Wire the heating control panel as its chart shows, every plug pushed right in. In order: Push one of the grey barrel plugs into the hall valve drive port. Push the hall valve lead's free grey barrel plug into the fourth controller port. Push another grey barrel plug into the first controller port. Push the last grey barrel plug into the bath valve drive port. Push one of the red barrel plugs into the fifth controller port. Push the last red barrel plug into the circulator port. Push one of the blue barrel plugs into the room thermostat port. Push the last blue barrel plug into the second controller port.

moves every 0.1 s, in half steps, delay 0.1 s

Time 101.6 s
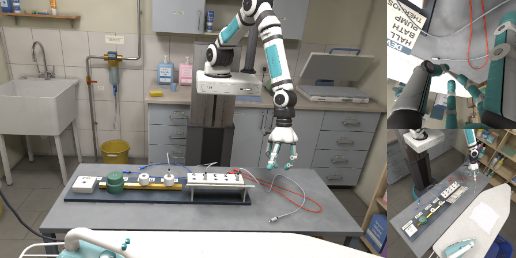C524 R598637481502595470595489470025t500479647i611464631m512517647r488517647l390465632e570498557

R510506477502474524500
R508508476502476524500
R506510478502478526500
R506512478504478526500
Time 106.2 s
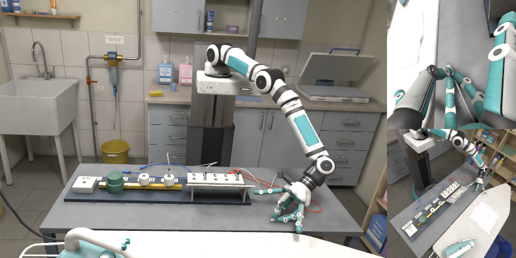C524 R592673452433566465558575531006t500490645i609465633m509507645r491507645l390464632e589570543

R496496502i504499496l497499497
Ri504499496m495502500l497499497
R496494502m495502500r505502500l498499498
R498494504i502499498m494502500r506502500l497499497
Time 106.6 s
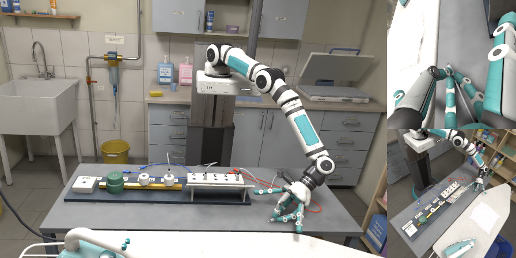C524 R591673452433566465558575531007t500489647i610464632m509508647r491508647l389464631e589569543

R498494504
R498492504i502499498m494500499r507500499
R498486502i504499496m493499498r507500498
R498478502m493499497r507499497
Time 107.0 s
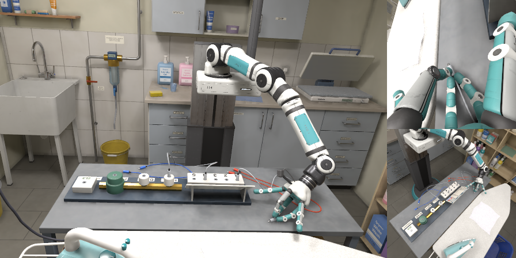C524 R591672453433566465558575531009t500489647i610464632m508511649r492510649l389464631e589567543

R498470502m492498496r508498496
R498466502
R498466502m492498496r508498496
R498474504m492498496r508498496
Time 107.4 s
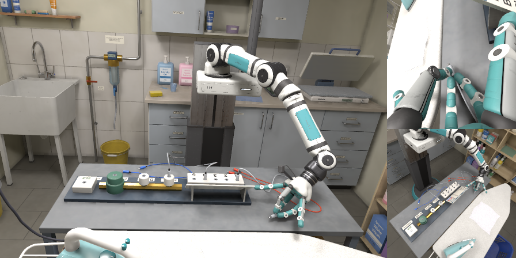C524 R591666452433566465558575530008t500489647i610464632m508510648r492510648l389464631e589560542

R498486504m491497496
Rr509498496
Rm491497496r509498496
hold
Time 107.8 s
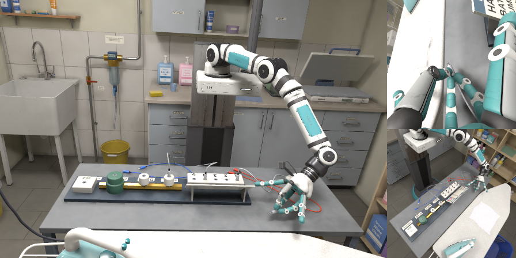C524 R591663453433566465558575531007t500489647i610464632m508509647r492509647l389464631e589559542

Rm490497496r510498496
Rm490498496
R498492502r510498496
R498480502
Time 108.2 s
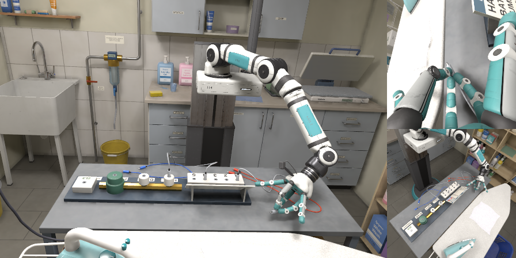C524 R591663453433566465558575531006t500489647i610464632m507509647r493509647l389464631e589558542

R496458504m490498495
R494430506
R489408507r511498495
R481396509500502500500m489498495
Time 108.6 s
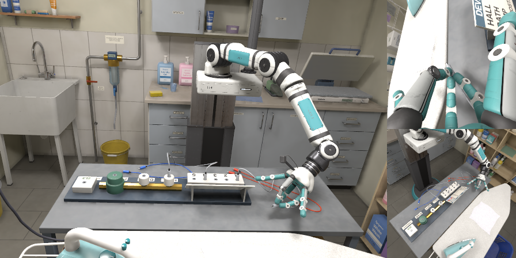C524 R591652453433566465558575531006t500489647i610464632m507508647r493509647l389464631e589544543

R475394510498504500500
R469396512498504498500r511498496
R463400513498506498500
R453404515498508500500
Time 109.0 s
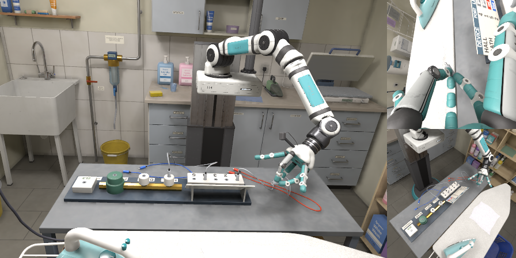C524 R585630455433566465560575528006t500489647i610464632m507508646r493509647l389464631e584523547

R445410516498508500500
R437414518496508496500m488498496
R428420521495510492500r512498495
R420428524489512485500m488498495
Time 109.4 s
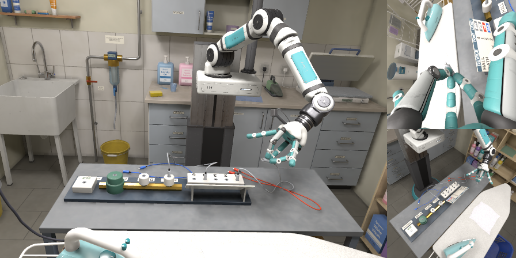C524 R573611458433567467563574523006t500489647i610464632m507509647r493508647l389464631e574506553

R414438524484512477500m488498495
R414450524482514475500
R416460524482516475500m487498495
R422470523482516473500
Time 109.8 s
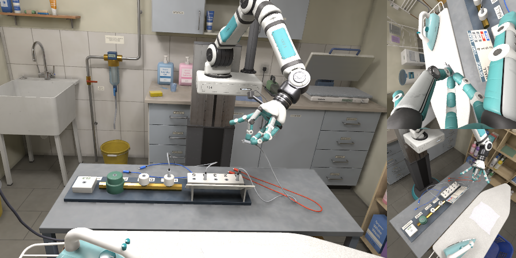C524 R555599463442573465576564508005t500489647i610464632m507508647r493508647l389464631e561490563

R424476523482516473500
R426482523482516475500
R428488521482516475500m487498494r513498494
R430492519482518475500
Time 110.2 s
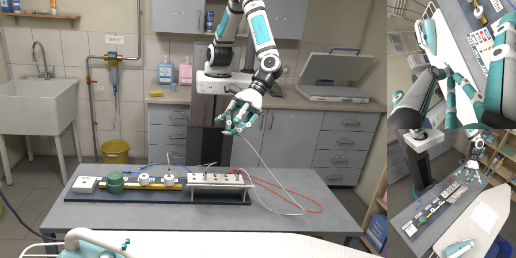C524 R539595468453579460588547490005t500489647i610464631m507508647r493509647l389464631e550481572

R432496519482520473500m487499494
R434500519482518473500
R436502520484518475500r514498494
R436504520484520475500
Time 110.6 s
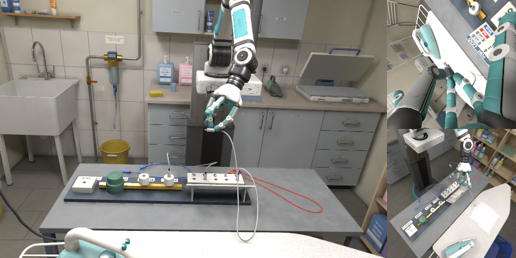C524 R525595471463581455592526472006t500489647i610464631m507508647r493509647l389464631e543478578

R438508520484520475500m486498494
R441512518484520475500r514497494
R441514518484520475500
R441516518486520475500
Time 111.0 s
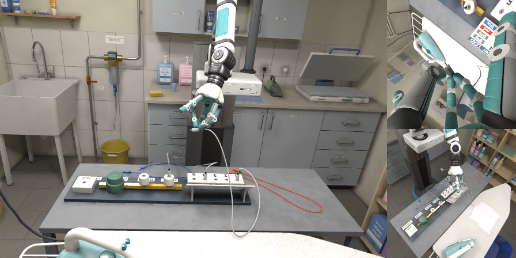C524 R512597474472582450590504456006t500489647i610464631m507509647r493509647l388464631e537476581

R443518518486520475500m485498494
R445520518486522475500t500501499
R445522516486522475500r514497493
R447526516486520473500m485498493
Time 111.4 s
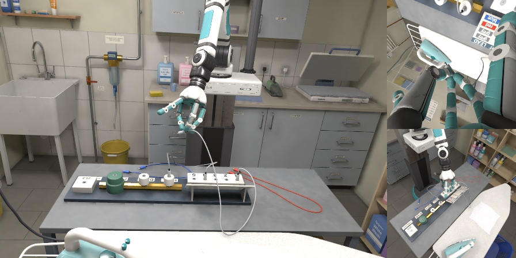C524 R500601478479581445580481443005t500490646i610464631m507509647r493509647l388464630e531477580

R447528518486520473500
R447528518488520473500t500499501
R449532516488520473500m484498493
R451536515488520473500r515497493
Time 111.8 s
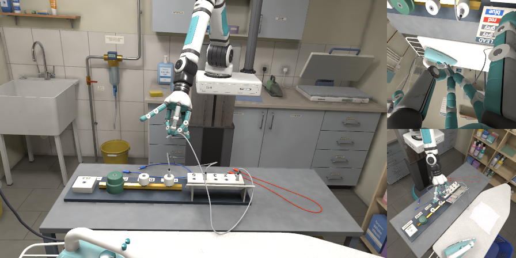C524 R489608481487579439564460435005t500490646i611464631m507509647r493509647l388464630e522480577

R451540517488522473500
R453542517488520473500
R455546517488520473500
R457552517488520473500
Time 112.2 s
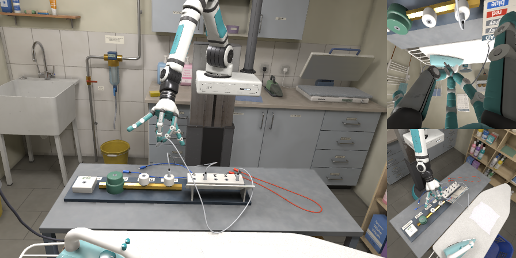C524 R479618484493575434543443431006t500489647i611464631m507509647r493509647l388464630e512487572

R457558515488520473500m483498493
R459564515488520471500
R463568515488518473500
R469570514490516475500
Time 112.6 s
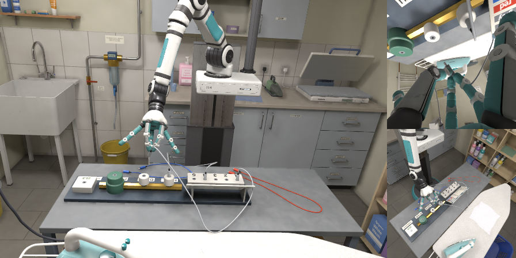C524 R470631486499570428519430431006t500489647i611464631m507509647r493509647l388464630e498499566

R475562512491512479500
R485546509495508486500m483498492r516496492
R494526506497506492500
R500510504
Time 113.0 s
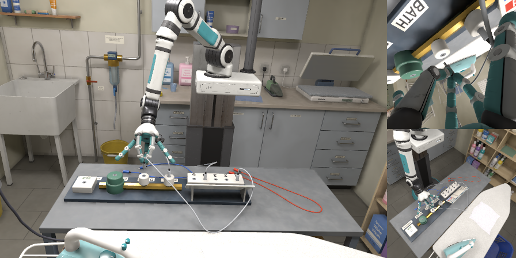C524 R465644488502566425503425434006t500489647i611464631m507508647r493509647l388464630e490509563

hold
Rt500501499m482498492
hold
hold
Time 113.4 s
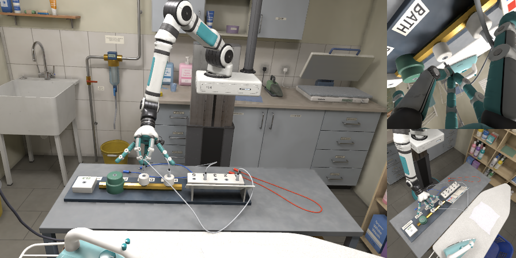C524 R465644488502565424502424435005t500490646i611464631m507508647r493509647l388464630e490509563

Rr517496492
R504498500
hold
Rt500499501
hold
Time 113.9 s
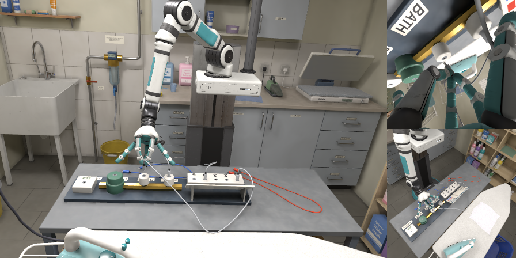C524 R465644488502565424502424435005t500490646i611464631m507508647r493509647l388464630e490509563

Rm481498492
Rm481498491
Rr517496491
hold
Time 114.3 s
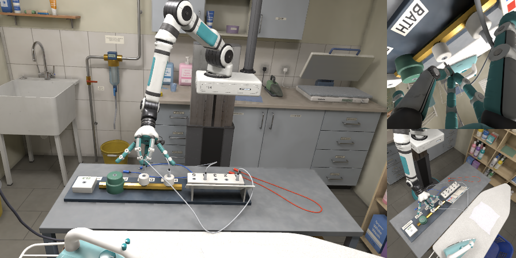C524 R465645488502565424502424435006t500489647i611464631m507509647r493509647l388464630e490509563

hold
R502498500492502499500r518496491
R502500498484506499500
R500504500482508499500r518495491
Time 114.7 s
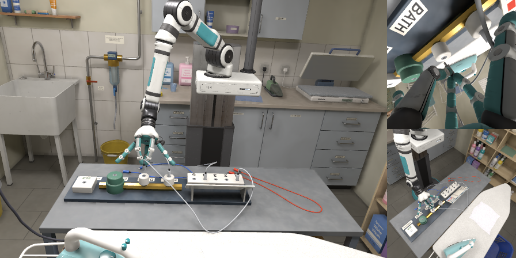C524 R465644487501562422501422438006t500489647i611464631m507509647r493509647l388464630e489511562

R500508500482508497500m480498491
R502510500482508497500t500501500
R502510500482508499500
R502508500
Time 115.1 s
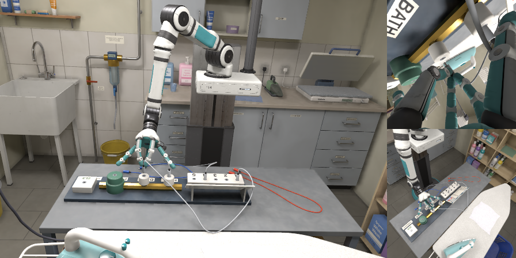C524 R465646486497552414496414448006t500489647i611464631m507509647r493509647l388464630e486517560

R500504502496502500500
R502500502t500500499r519495490
Rm480497490
hold
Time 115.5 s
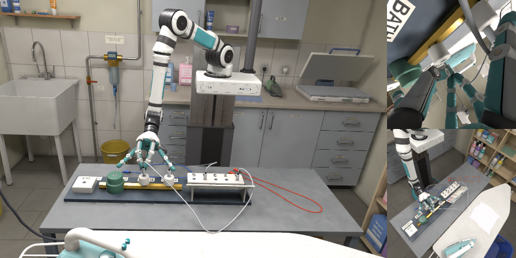C524 R465647486496549413495413451005t500490647i611464631m507509647r493509647l388464630e486518560

hold
R500500500
R498504498
R498506498m479497490
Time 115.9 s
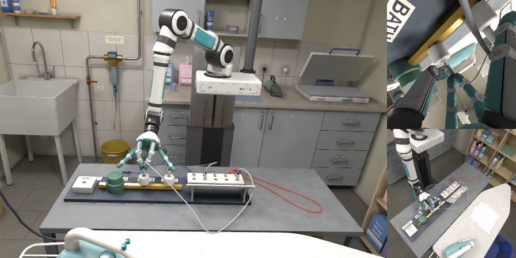C524 R465648486496549413495413451005t500490646i611464631m507509647r493509647l388464630e485519560

R500504500502500500500t500500501
R504502506518500499500
R505502510534500500500t500499501
R505502512542500501500r520493489
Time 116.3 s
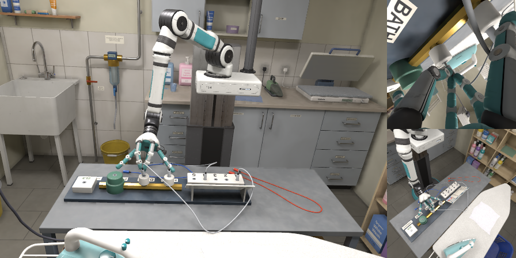C524 R465649486496556417495417444008t500490647i611464631m506511648r493511648l388464630e488515560

R505504512540500501500m480493488r520491488
R501504508526500500500
Rm480491487r521489487
hold
